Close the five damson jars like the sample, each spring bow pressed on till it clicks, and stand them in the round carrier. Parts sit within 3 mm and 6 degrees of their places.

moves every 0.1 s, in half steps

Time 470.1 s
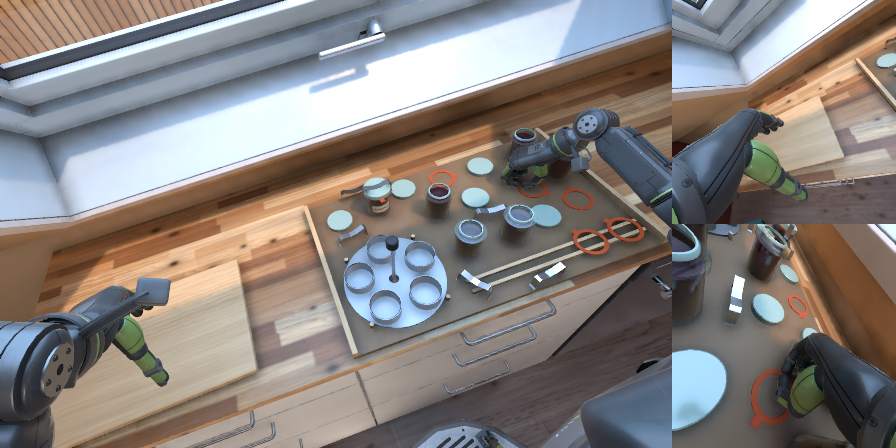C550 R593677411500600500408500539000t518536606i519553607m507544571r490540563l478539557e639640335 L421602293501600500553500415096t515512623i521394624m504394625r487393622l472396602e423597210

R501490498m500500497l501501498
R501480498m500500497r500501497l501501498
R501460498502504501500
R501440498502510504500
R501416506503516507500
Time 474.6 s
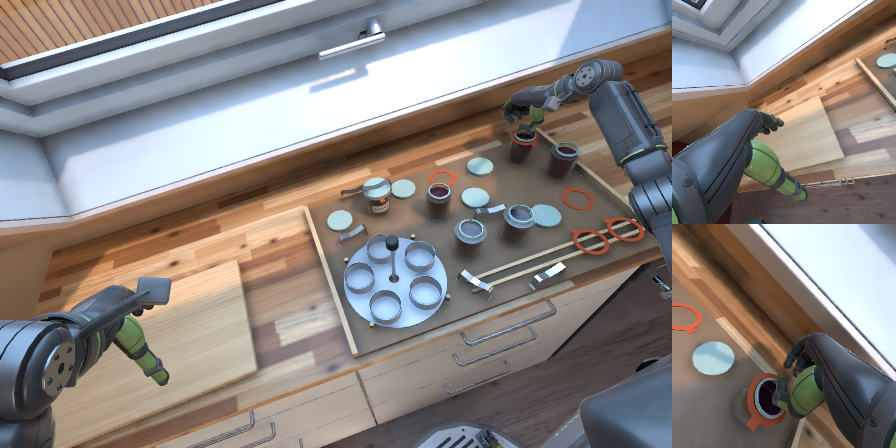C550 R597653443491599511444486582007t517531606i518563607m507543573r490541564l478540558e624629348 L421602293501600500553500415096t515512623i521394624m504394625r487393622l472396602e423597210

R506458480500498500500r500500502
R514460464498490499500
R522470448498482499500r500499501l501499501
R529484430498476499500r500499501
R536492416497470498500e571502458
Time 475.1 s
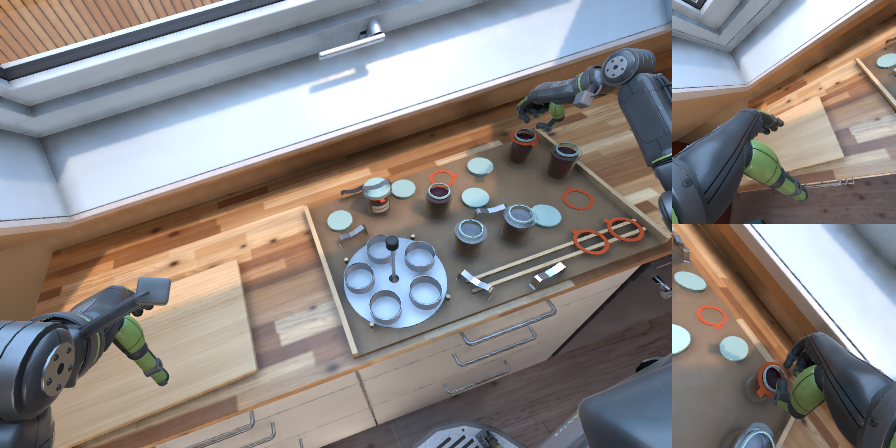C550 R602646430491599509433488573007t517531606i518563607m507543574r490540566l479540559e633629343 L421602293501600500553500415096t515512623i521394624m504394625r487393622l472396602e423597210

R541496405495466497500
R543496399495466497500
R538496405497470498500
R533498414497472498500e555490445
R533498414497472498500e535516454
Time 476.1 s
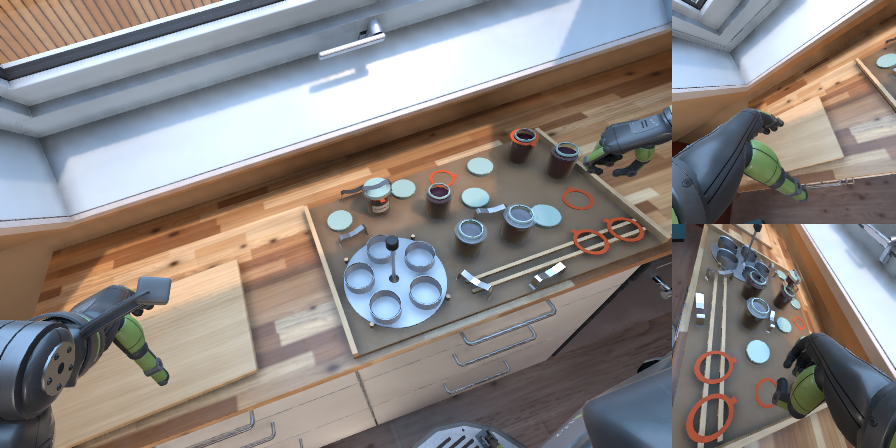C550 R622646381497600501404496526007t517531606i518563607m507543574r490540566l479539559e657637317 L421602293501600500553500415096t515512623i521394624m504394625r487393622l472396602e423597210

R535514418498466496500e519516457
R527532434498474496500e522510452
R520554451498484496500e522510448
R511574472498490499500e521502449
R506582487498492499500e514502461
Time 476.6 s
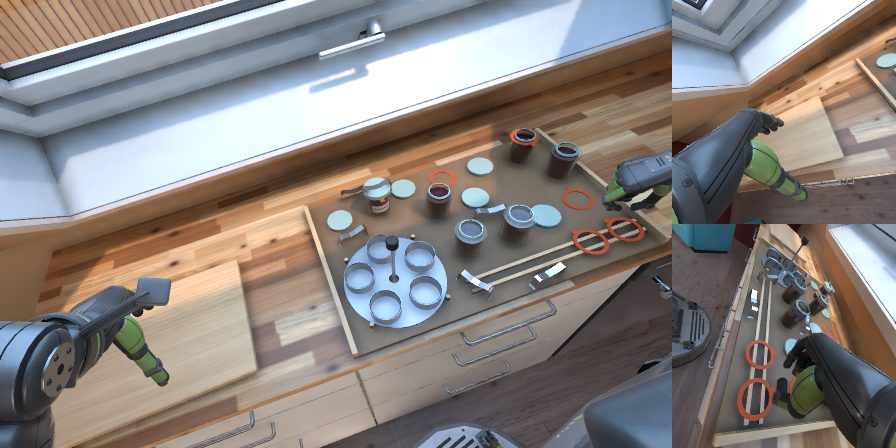C550 R628660368499600500400499508007t517531606i518563608m507543574r490540566l479539559e662640304 L421601293501600500553500415096t515512623i521394624m504394625r487393622l472396602e423597210

R503568495499494497500e504506479
R501546498501494498500e499510490
R498522499
hold
hold
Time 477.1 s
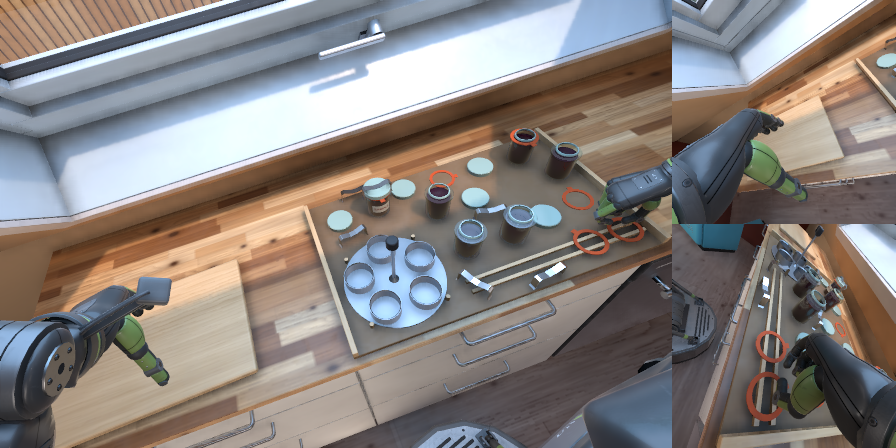C550 R628668368500600500400500504007t517531606i518563607m507543574r490540566l479539559e663641301 L421602293501600500553500415096t515512623i521394624m504394625r487393622l472396602e423597210

R499510497
R501522498500502500500
R501524498
R500518500
R498516499
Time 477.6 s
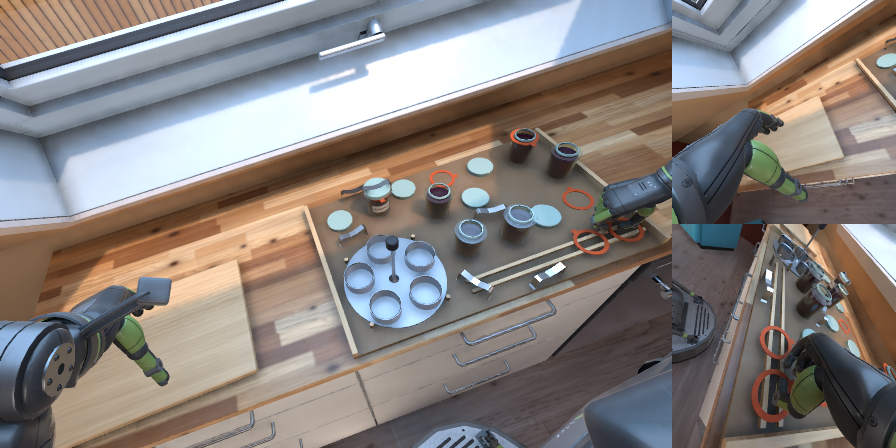C550 R628673368500600500400500505007t517531606i518563608m507543574r490540566l479539559e662643300 L421602293501600500553500415096t515512623i521394624m504394625r487393622l472396602e423597210

R499514497
hold
R501502498
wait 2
Rt500505500i500496501
hold
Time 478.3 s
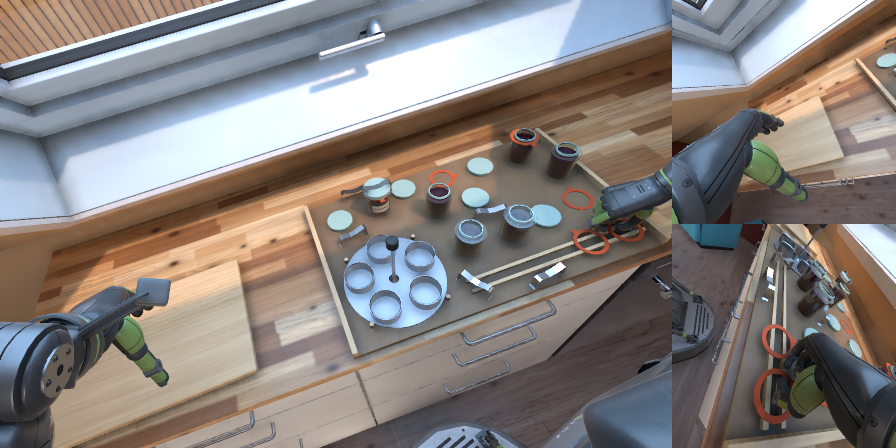C550 R628675368499600500400499505005t517533606i518561607m507543574r490540566l479539559e662644299 L421602293501600500553500415096t515512623i521394624m504394625r487393622l472396602e423597210

hold
Ri500496501
Rt500501500i500496500
Rt500496500i500496500
Rt500496500i500495500
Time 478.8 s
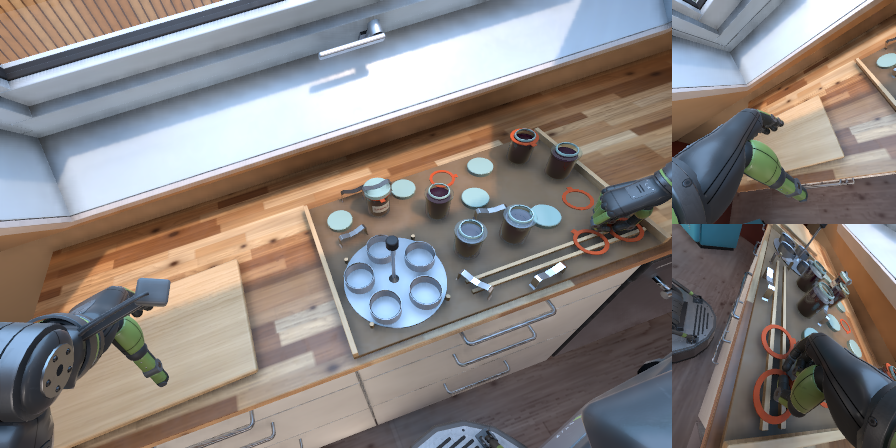C550 R628675368500600500400499505000t517534606i519556607m507543574r490540566l479539559e662644299 L421602293501600500553500415096t515512623i521394624m504394625r487393622l472396602e423597210

Ri500496501
Ri500496501
Rt500501500i500501500
Rt500504499i500498499m500500498r500501498l500500499
Rm500500497r500500497l500500497
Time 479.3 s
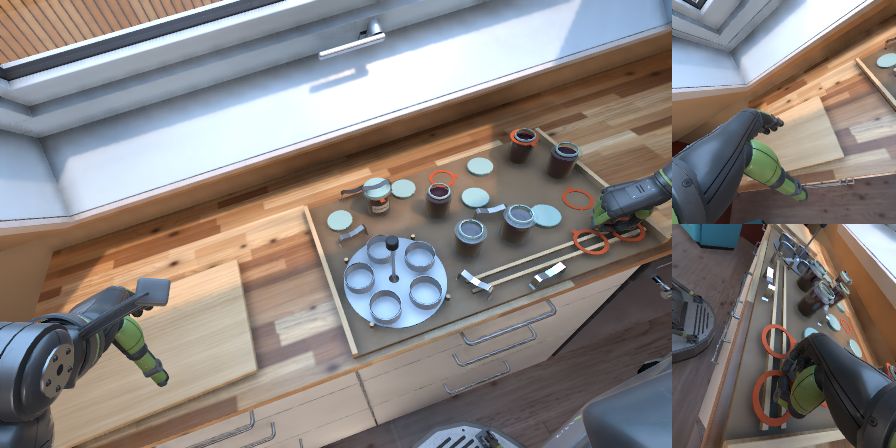C550 R628675368500600500400500505000t517534606i519553607m507543573r490540565l479539559e662644299 L421602293501600500553500415096t515512623i521394624m504394625r487393622l472396602e423597210

hold
Rt500502499i500498500m500500497r500500497
R501496498m500500497r500500497l501501498
R501488498t500503499m500500497l501501498
R501472498t501503499i501497499m500500497r500501498l500501498
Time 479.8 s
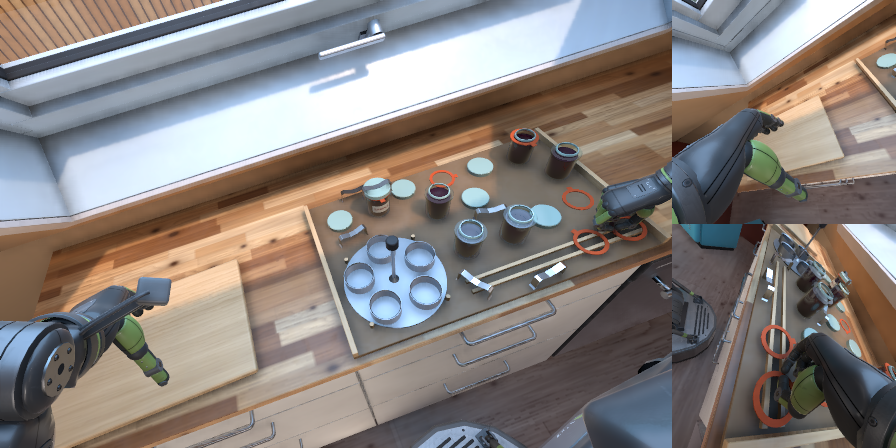C550 R628673368500600500400500505000t517535606i519553607m507543569r490540561l479540555e662643299 L421602293501600500553500415096t515512623i521394624m504394625r487393622l472396602e423597210

R498454499499502502500
R496432507501506503500m500501498r500501499l500500499
R493412517501510506500
R490404534500512507500e505452539
R482412553500514507500
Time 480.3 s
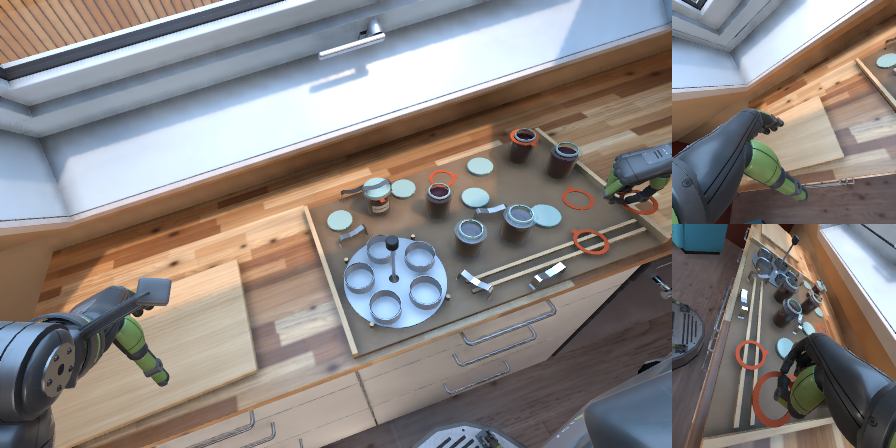C550 R626653373496600500401496513000t518535606i520552607m507544566r490541560l479541554e663637305 L421602293501600500553500415096t515512623i521394624m504394625r487393622l472396602e423597210

R476428573502518508500
R472446587504524512500
R469464594506528513500
R469478597506526513500
R468486599505524511500
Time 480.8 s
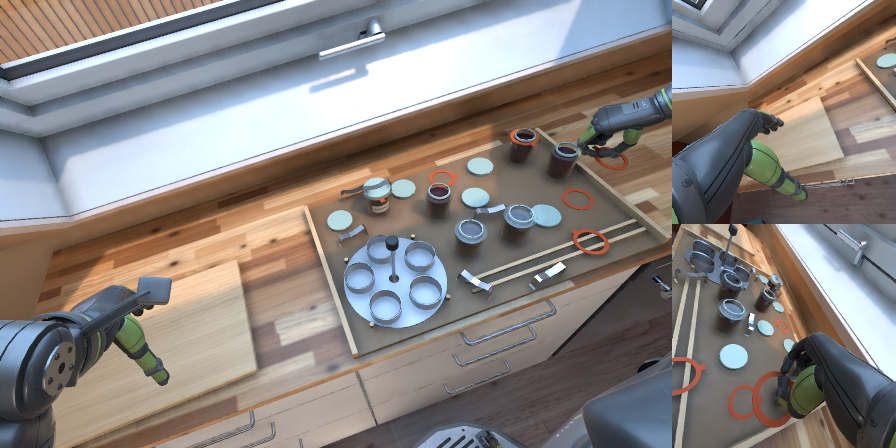C550 R618642398485599504407485534000t518535606i520552607m507544566r490541560l479541554e661618319 L421602293501600500553500415096t515512623i521394624m504394625r487393622l472396602e423597210

R471494596506520509500
R475498582507518507500e466408540
R482500560506514506500e466446533
R490500534505508503500e478476522
R497500512e492492509
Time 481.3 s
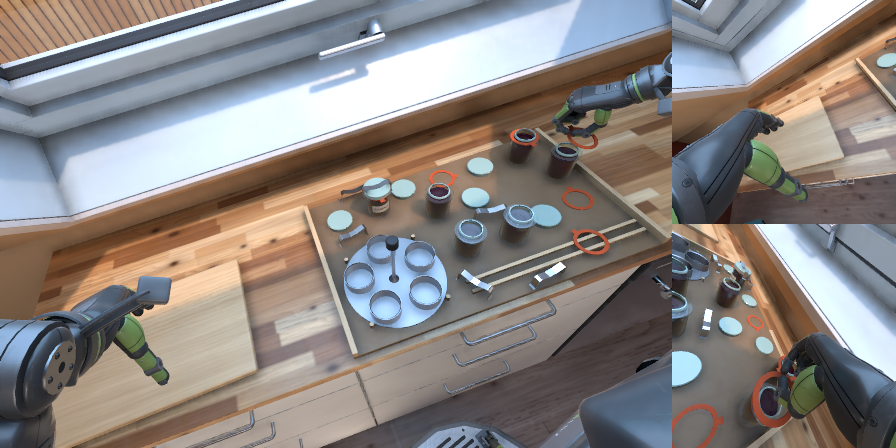C550 R613642415481598509413479544000t518535606i520552607m507544566r490541560l479541554e653598329 L421602293501600500553500415096t515512623i521394624m504394625r487393622l472396602e423597210

Re499498502
hold
R499498497
hold
R499506502
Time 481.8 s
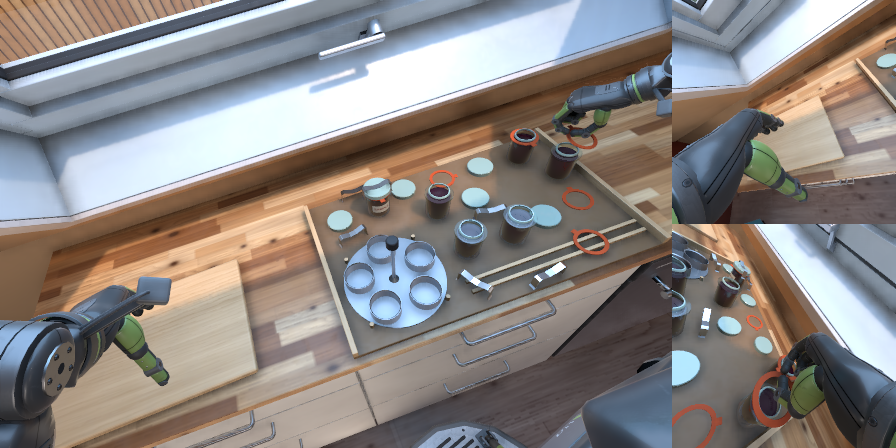C550 R613642415481598510413479544000t518535606i520552607m507544566r490541560l479541554e653598329 L421602293501600500553500415096t515512623i521394624m504394625r487393622l472396602e423597210

R499518509498500499500
R499528516
R498532518498500499500
R499530516498500499500
R500524512
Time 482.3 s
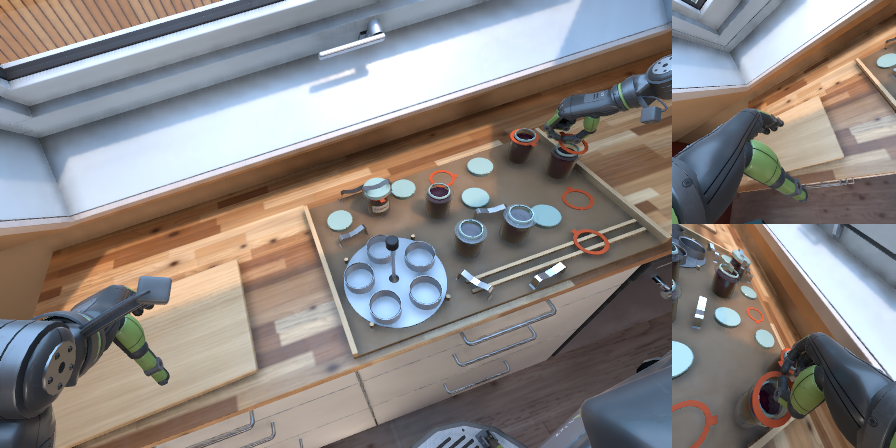C550 R612651420482598508413480545000t518535606i520552607m507544566r490541560l479541554e648596334 L421602293501600500553500415096t515512623i521394624m504394625r487393622l472396602e423597210

R498520506
R499516502500500500500
R496510499
R493508500
R494504501
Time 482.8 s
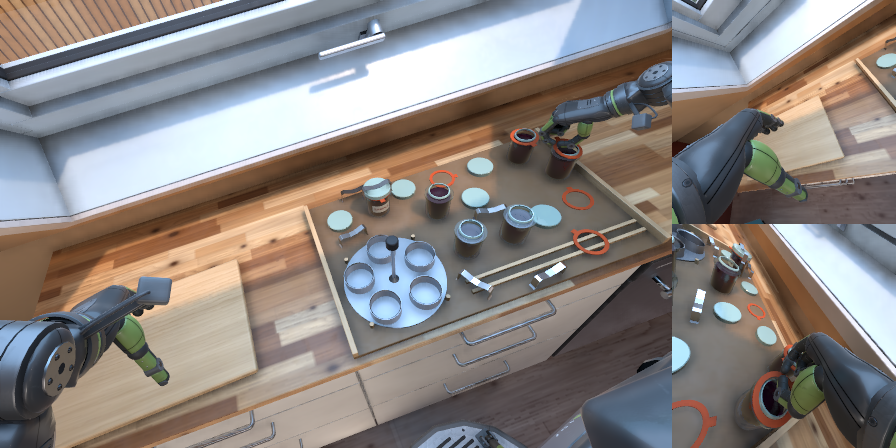C550 R612655421482598508413480545000t518535606i520552607m507544566r490541560l479541554e645598337 L421602293501600500553500415096t515512623i521394624m504394625r487393622l472396602e423597210

R498500499
hold
hold
Rt500502499i500499499
Rt500501500i500500501
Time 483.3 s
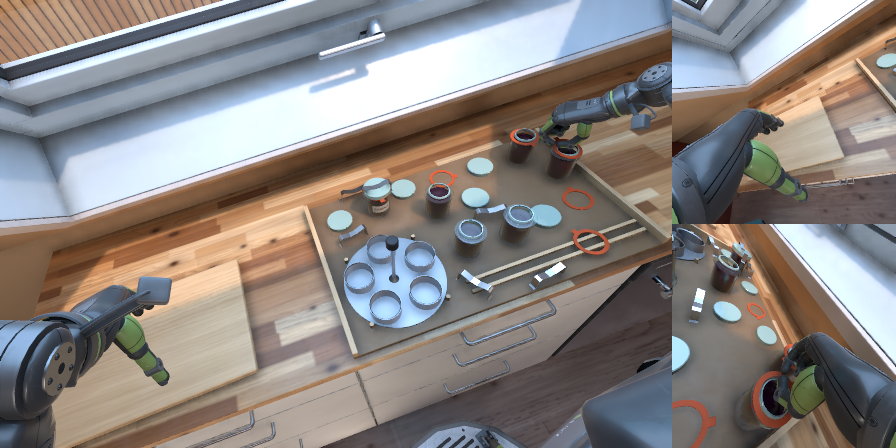C550 R612655421482598508413480545000t518535606i520552607m507544566r490541560l479541554e645598337 L421602293501600500553500415096t515512623i521394624m504394625r487393622l472396602e423597210

Rt500498500i500502500
Rt500495500i500505500
Rt500492500i499510500m500500502r500500502l500500501
Rt500496500m500499505r500499503l500499504
Rt500501500i498506500m499500505r500498503
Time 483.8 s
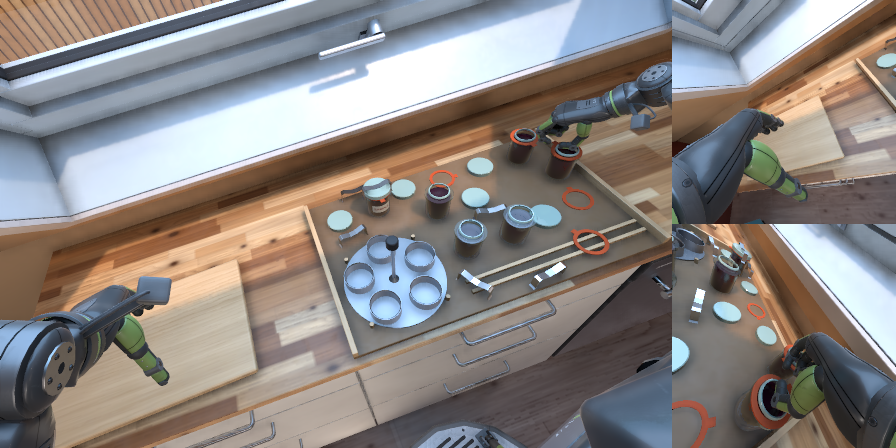C550 R611655421482598508413480545009t517528607i519561608m507544569r491541562l479540556e645598337 L421602293501600500553500415096t515512623i521394624m504394625r487393622l472396602e423597210

Rt500503500m499499505r500499503l500499504
R499494497m500500503l500500502
R499488497m500500502r500500502
R500476493m500500502l500500501
R500462486500498500500r500500502
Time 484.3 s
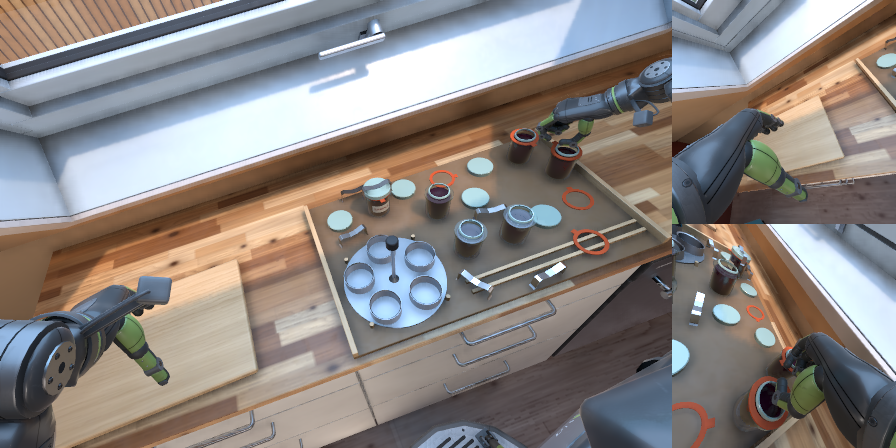C550 R611652421482598508413480544007t518531607i518563608m506543574r491540565l478539559e645597336 L421602293501600500553500415096t515512623i521394624m504394625r487393622l472396602e423597210

R503458473499494497500
R504466457497486493500
R505478441495478489500
R506488430494470487500
R508500426495468485500
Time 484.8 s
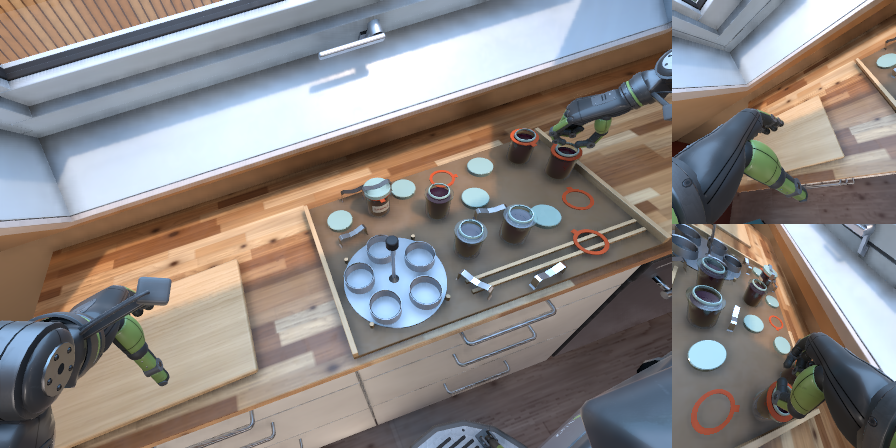C550 R613646407489599502404489527007t518531607i518563608m506543574r491540566l478539559e652597330 L421602293501600500553500415096t515512623i521394624m504394625r487393622l472396602e423597210

R507510428495468485500
R506528437496472488500
R505550448497480491500
R503572466499486494500
R501586484501490496500
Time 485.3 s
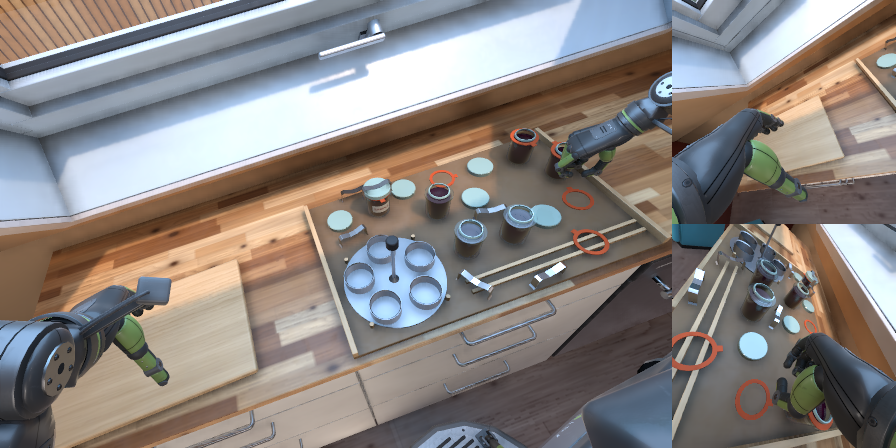C550 R615659394498600499400498508007t518531607i518563608m506543574r491540566l478539559e658605324 L421602293501600500553500415096t515512623i521394624m504394625r487393622l472396602e423597210

R500580493501492496500
R499556497499496497500
R498532499
R498512499500498500500
hold
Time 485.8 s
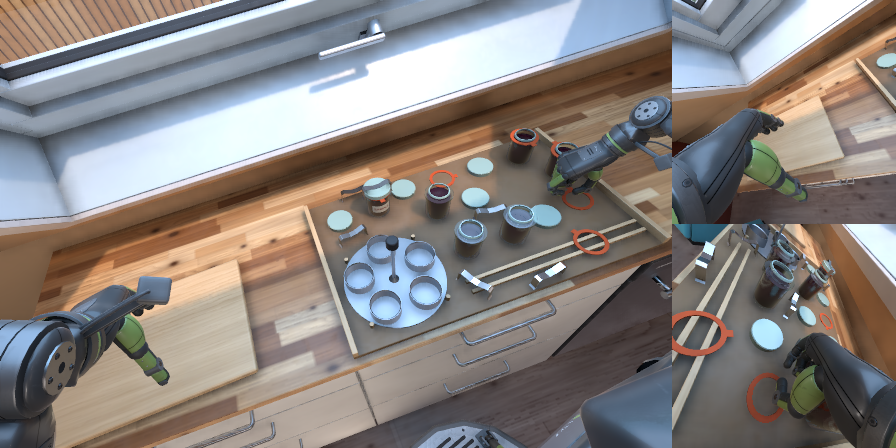C550 R615671394500600499400500504007t518531607i518563608m506543574r491540566l478539559e655603327 L421602293501600500553500415096t515512623i521394624m504394625r487393622l472396602e423597210

hold
hold
R501508498502502501500
R503520499
R502522497
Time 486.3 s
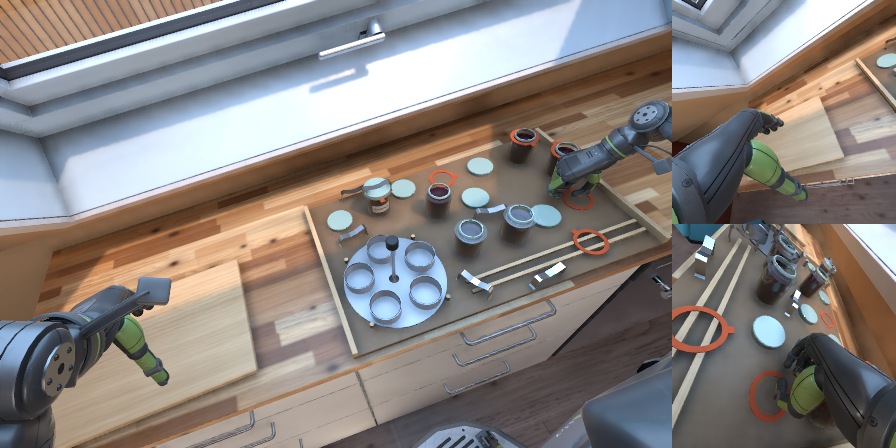C550 R615674394500600499400500505007t518531607i518563608m506543574r491540566l478539559e655603328 L421602293501600500553500415096t515512623i521394624m504394625r487393622l472396602e423597210

R501516498
R499514497
R499512497
R499506497
hold
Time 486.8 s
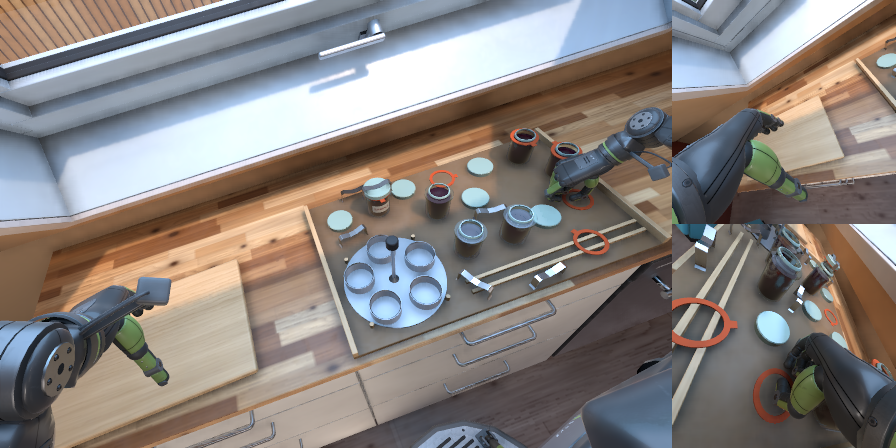C550 R615677394499600499400499505007t518531606i518563607m506543574r491540566l478539559e654603329 L421602293501600500553500415096t515512623i521394624m504394625r487393622l472396602e423597210

hold
hold
Rt500505500i500496501
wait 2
R504502498t500502500i501495500
Rt500501500i501495500
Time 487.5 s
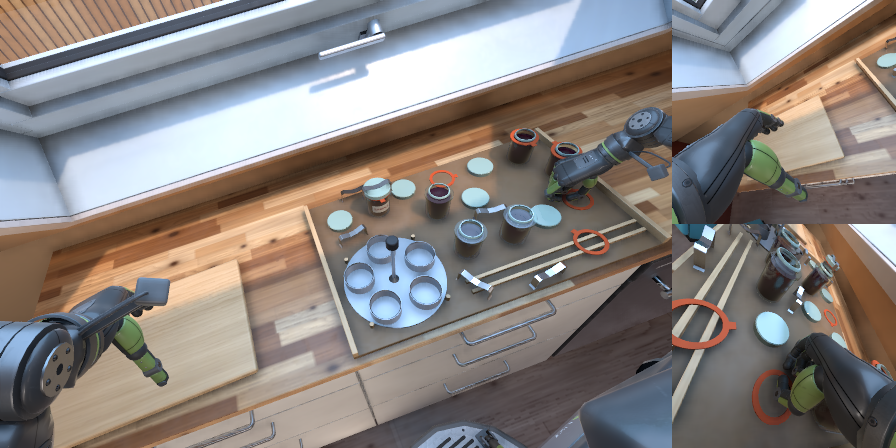C550 R614677394499600499400499505001t518536606i518560608m506543574r491540566l478539559e654603329 L421602293501600500553500415096t515512623i521394624m504394625r487393622l472396602e423597210

Rt500496500i501495500
Rt500496500i500495500
Ri500495500
Ri500495500
Rt500501499i500499499
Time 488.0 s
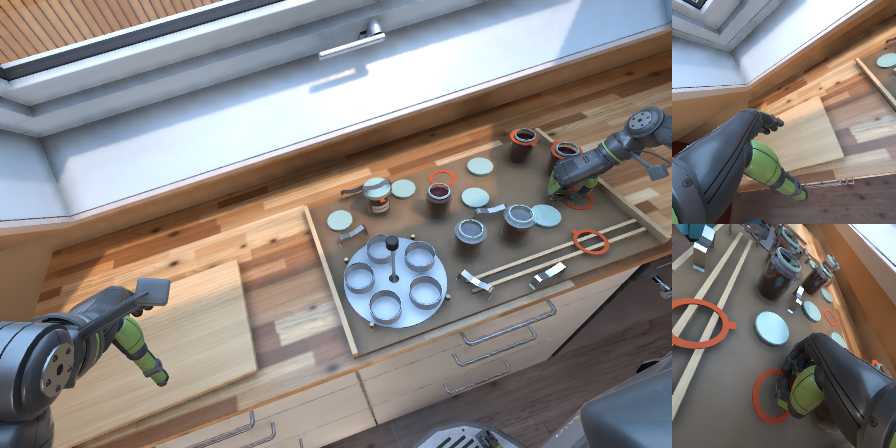C550 R615677394499600500400499505001t517532606i519554608m506543574r491540566l478539559e654603329 L421602293501600500553500415096t515512623i521394624m504394625r487393622l472396602e423597210

Rt500504498i500497498m500500498r500501498l501500498
Rm500500497r500500497
Rt500503499i500497499m500500497l501500497
Rm500500497r500500497
R502496497t500502500m500500497r500500497l500500498
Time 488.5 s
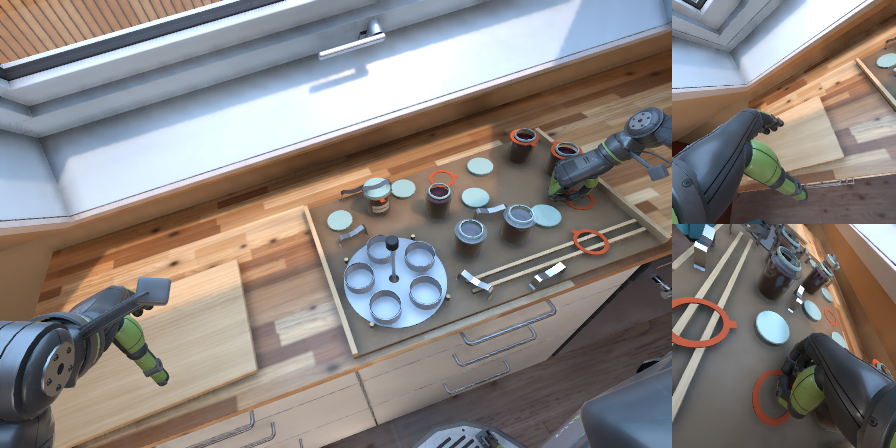C550 R615677394499600499400499505000t517535605i519553607m506543571r491540562l479539556e654603329 L421602293501600500553500415096t515512623i521394624m504394625r487393622l472396602e423597210

R502488497m500500497l500500498
R501472498t500503499i500497499m500500497r499501498l500501498
R499452497
R498428496502498501500m500501498r499501499l500501499
R499406494501498503500
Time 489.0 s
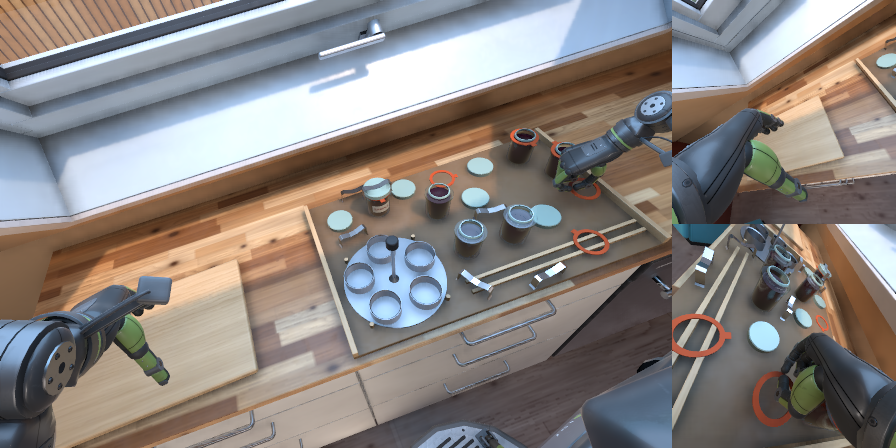C550 R615665394499600500400499504000t517535606i519553607m506544567r490541560l479541554e656604326 L421602293501600500553500415096t515512623i521394624m504394625r487393622l472396602e423597210

R497394493501498503500r500501499
R489396491499498502500
R473412480499494504500
R452434464499492509500
R433462449498490511500
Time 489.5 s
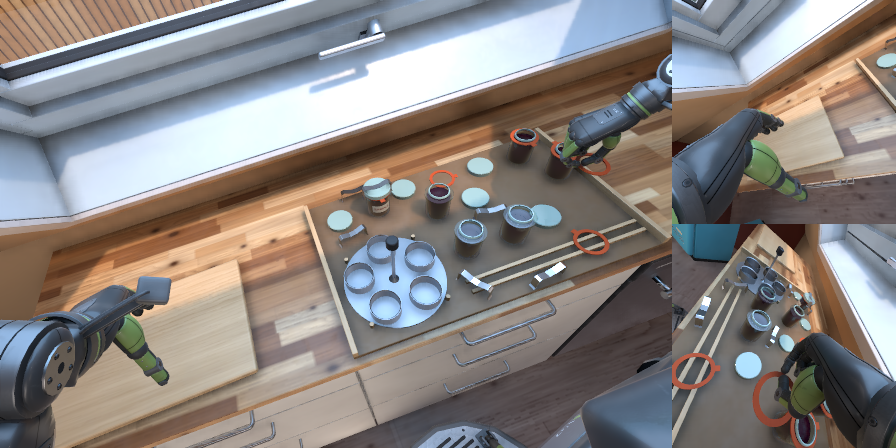C550 R607643389494600500400494500000t517535606i519553607m506544566r490541559l478541554e658605324 L421602293501600500553500415096t515512623i521394624m504394625r487393622l472396602e423597210

R418484439500488512500
R411496434500488512500
R409498435498488513500
R410498436498488513500
R414498438498490513500
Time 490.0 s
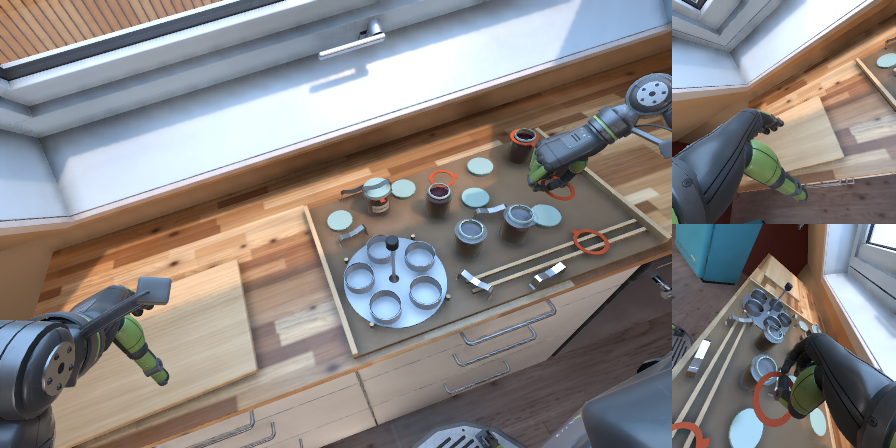C550 R583642372484599498402484488000t517535606i519553607m506544566r490541559l478541554e660611322 L421602293501600500553500415096t515512623i521394624m504394625r487393622l472396602e423597210

R427498447500492512500
R445500459499494509500
R469500475498496506500
R488500490
hold
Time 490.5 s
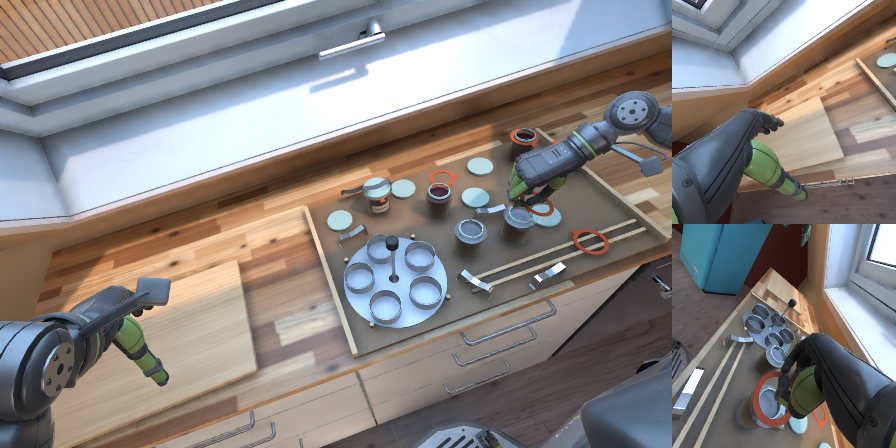C550 R573642365479598496404479485000t517535606i519553607m506544566r490541559l478541554e659609323 L421602293501600500553500415096t515512623i521394624m504394625r487393622l472396602e423597210

R501498498
hold
R499504502501500498500
R496518507499498494500e491466513
R491530511498498492500e483450518
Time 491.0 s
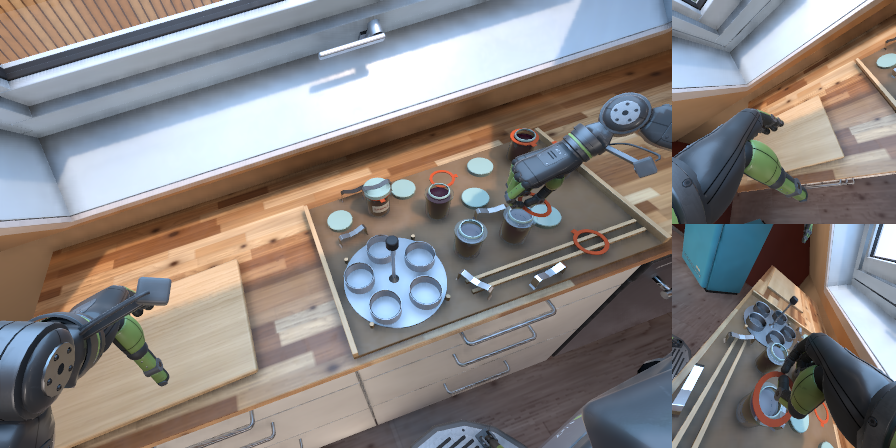C550 R572645366481598495403481484000t517535606i519553607m506544566r490541559l478541554e658605324 L421602293501600500553500415096t515512623i521394624m504394625r487393622l472396602e423597210

R488536514497498491500e474446526
R491530513498498492500e472452525
R493524510499498494500e478470519
R495518504499498497500
R498516499
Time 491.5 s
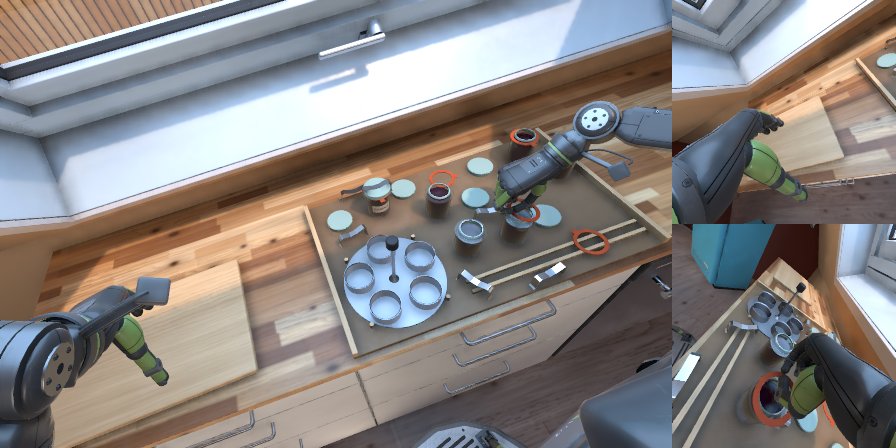C550 R570653369487599493402486483000t517535606i519553607m506544566r490541559l478541554e652595329 L421602293501600500553500415096t515512623i521394624m504394625r487393622l472396602e423597210

R497512498t502504498
R495510497
R495506497
hold
hold
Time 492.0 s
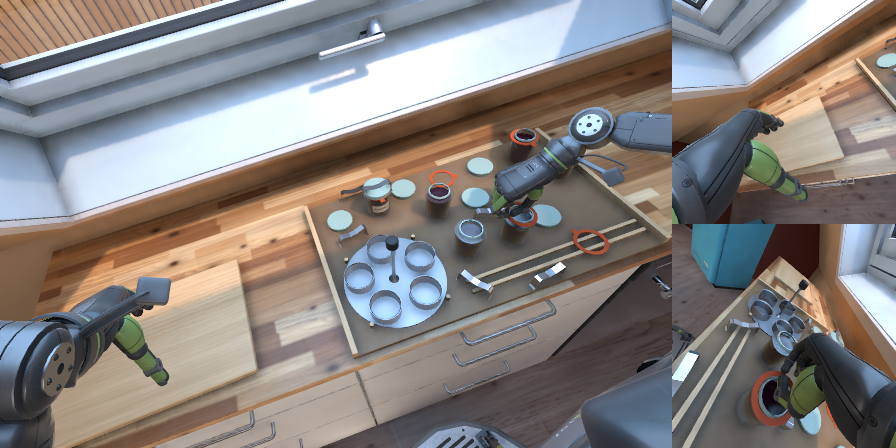C550 R569655369487599493403486483000t518535606i519553608m506544566r490541559l478541554e652595330 L421602293501600500553500415096t515512623i521394624m504394625r487393622l472396602e423597210

hold
hold
R501498498
hold
hold
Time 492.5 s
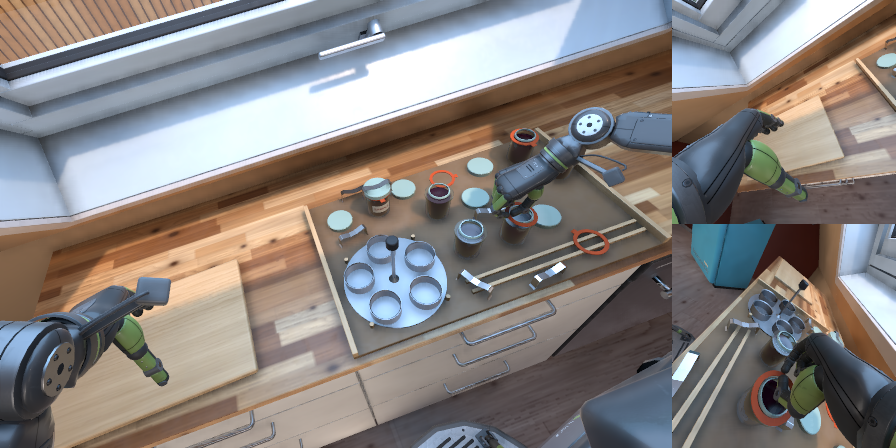C550 R569655369487599493403486483000t518535606i519553608m506544566r490541559l478541554e652595330 L421602293501600500553500415096t515512623i521394624m504394625r487393622l472396602e423597210

R501498498t500502499i500499499
Rt499500500i500499500
Rt500498500i500502500
Rt500495501i499505500
Rt501493501i499510500m500500502r500500502l500500501
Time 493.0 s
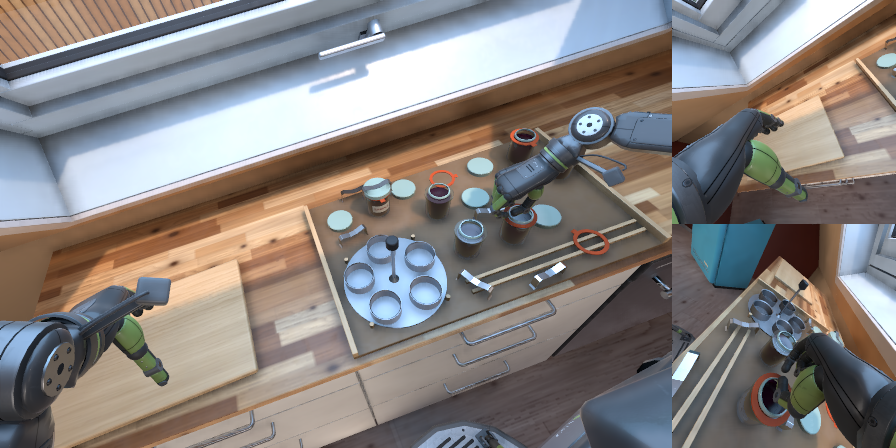C550 R569655369487599493403486483003t517532606i519556608m506544566r490541559l478541554e652595330 L421602293501600500553500415096t515512623i521394624m504394625r487393622l472396602e423597210

Rt500497500m500498504l500500502
Rm500499504
Rm500500505r500500502l500500502
R501494498t500501500m500501504r500500502
R501488498l500500502
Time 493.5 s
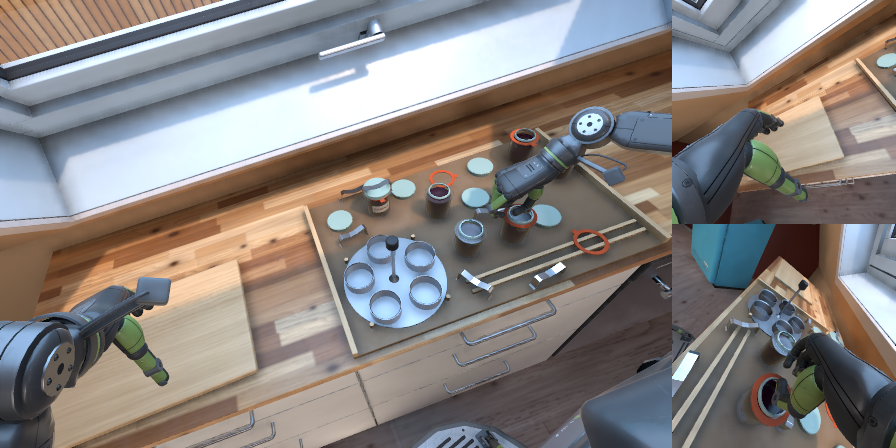C550 R569655369487599493403486483008t518530606i518563608m506544573r490541563l478541557e652595330 L421602293501600500553500415096t515512623i521394624m504394625r487393622l472396602e423597210

R505476496r500500502
R511464495501502498500m500500501r500500502
R532460492502504497500l500500501
R560464485502506494500
R582478477502508494500r500499501l501499501
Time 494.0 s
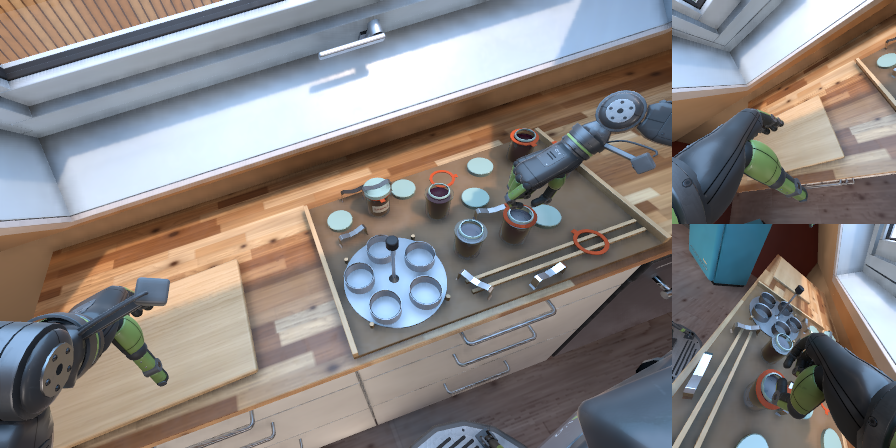C550 R578646367490599495402489486008t518531606i518563608m506544574r490541565l478541558e658603324 L421602293501600500553500415096t515512623i521394624m504394625r487393622l472396602e423597210

R593490475503510492500e522662455
R599502477502512489500r500499501e506634454
R602508476502514487500l500499501e502594453
R592520477500512488500e502572453
R571540480501508491500
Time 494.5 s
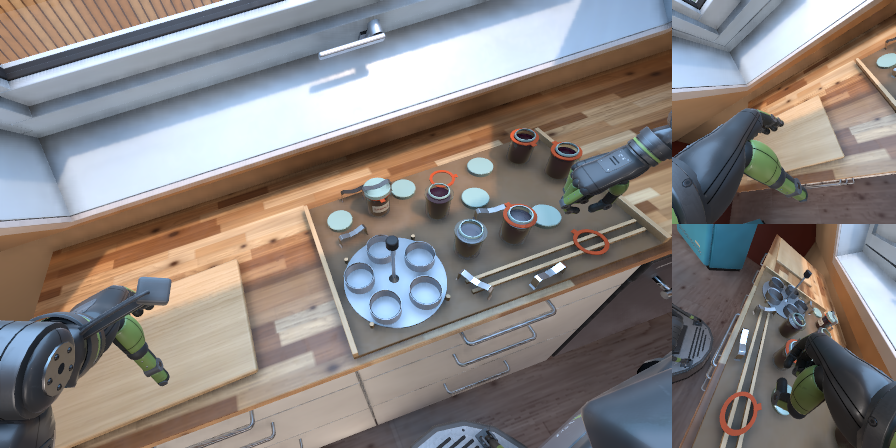C550 R603649362497600499400497497008t518531606i518563608m506544574r490540566l478539560e660636312 L421602293501600500553500415096t515512623i521394624m504394625r487393622l472396602e423597210

R547562488500506493500
R524582492500504493500
R509580497501502496500
R502562497
R501538498501502498500
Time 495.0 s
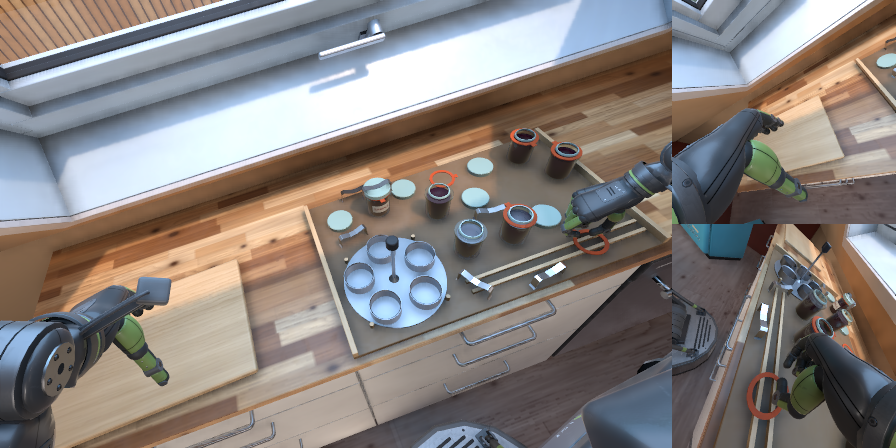C550 R608668361500600499400500500008t518531606i518563608m506544574r490540566l478539560e659647302 L421602293501600500553500415096t515512623i521394624m504394625r487393622l472396602e423597210

hold
R499502497
hold
hold
hold
R499508502500498500500
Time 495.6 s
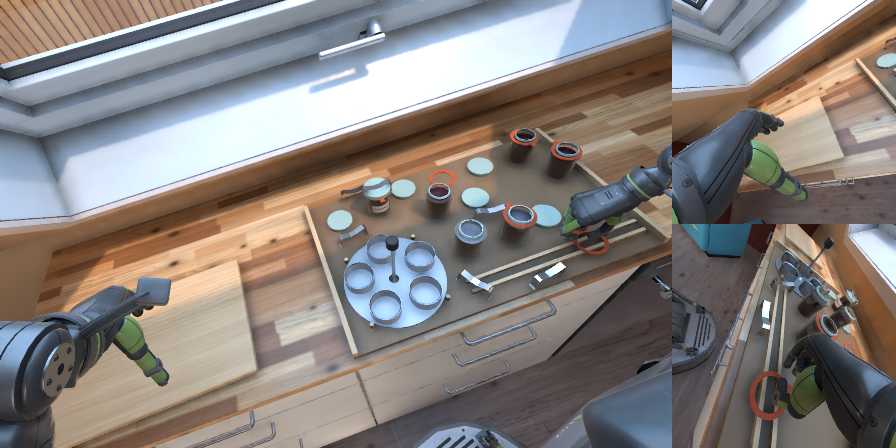C550 R608669361501600499400501500008t518531606i518563608m506544574r490540566l478539560e659648301 L421602293501600500553500415096t515512623i521394624m504394625r487393622l472396602e423597210

R496518502502496501500
R497520501
R500518500
R500516500
R500514500
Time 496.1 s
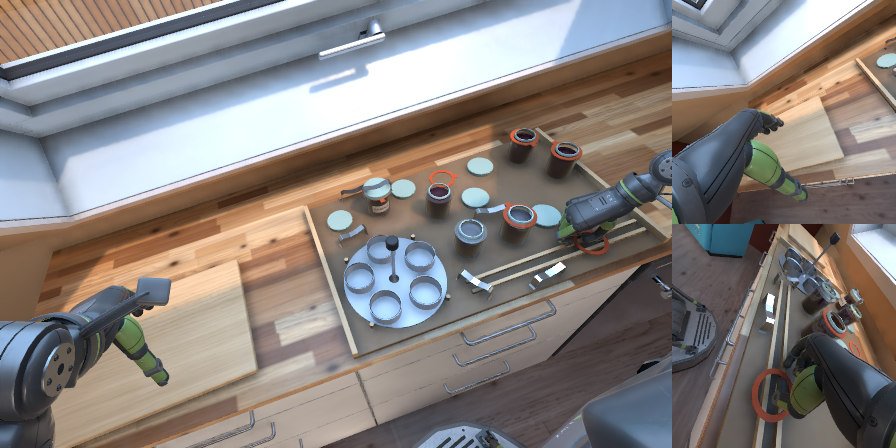C550 R608674361500600500400500498008t518531606i518563608m506544574r490540566l478539560e658650301 L421602293501600500553500415096t515512623i521394624m504394625r487393622l472396602e423597210

hold
R501502498
hold
Ri499501501
Rt500505500i500496501
hold
R501502498
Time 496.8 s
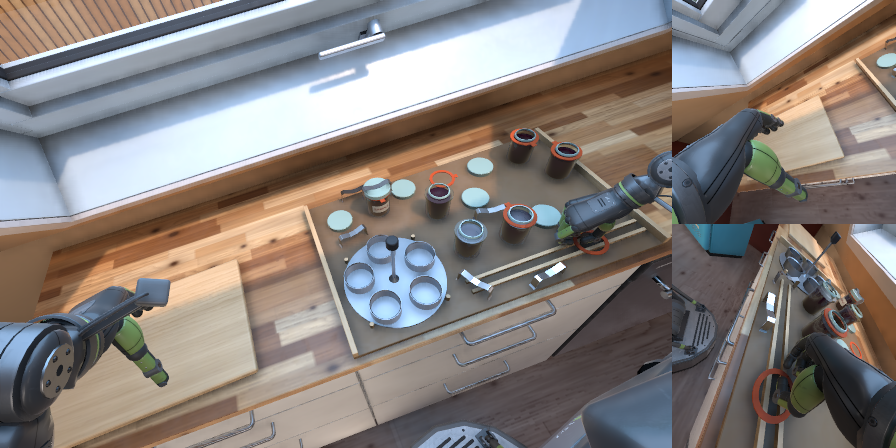C550 R607675361500600500400500498003t518534606i518561607m506544574r490540566l478539560e658650301 L421602293501600500553500415096t515512623i521394624m504394625r487393622l472396602e423597210

Ri501496500
Rt500501500i501496500
Rt500501500i501496500
Rt500497500i500496501
Rt500496500i500496501
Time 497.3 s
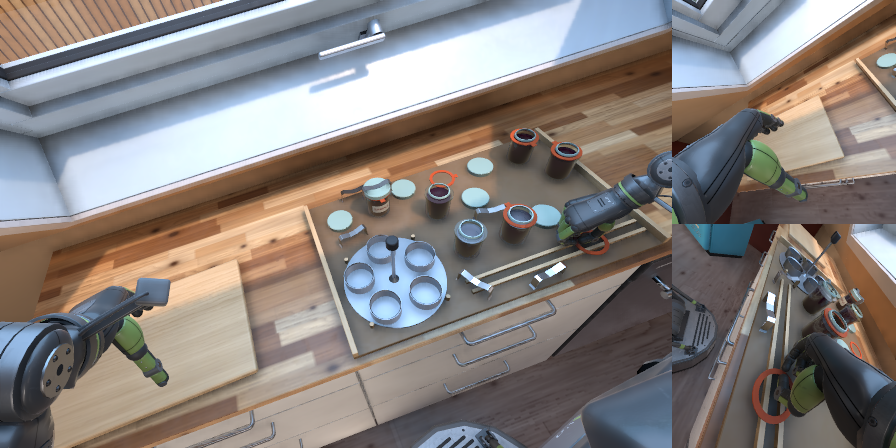C550 R607675361500600500400500498000t518536606i519555607m506544574r490540566l478539560e658650301 L421602293501600500553500415096t515512623i521394624m504394625r487393622l472396602e423597210

Ri500496501
Rt500501500i500501500
Rt500504499i500499499m500500498r500500498l501500498
Rm500500497r500500497
R501500498t500503499l501500497
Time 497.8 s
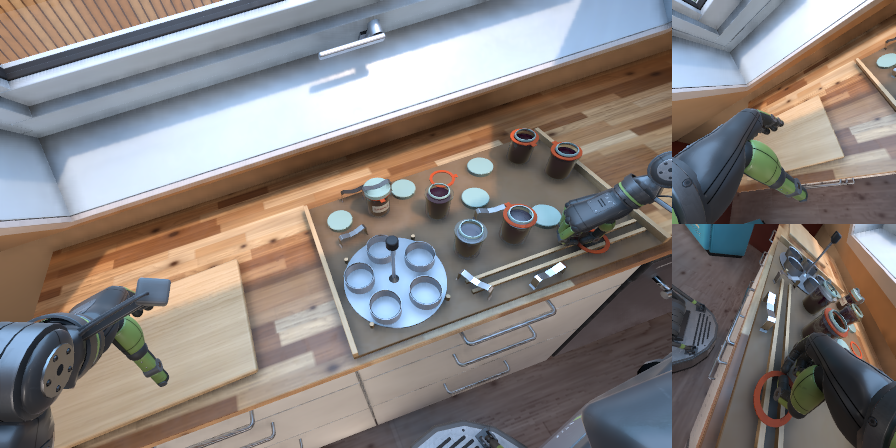C550 R607675361500600500400500498000t517535606i519553607m507544573r490540564l479539558e658650300 L421602293501600500553500415096t515512623i521394624m504394625r487393622l472396602e423597210

R501492498m500500497r500500497l501500497
R501480498m500500497r500500497
R500460500500502500500m500500497l500501498
R496442499501504503500m500500497r500501498
R487420498501504503500m500500499e506470523
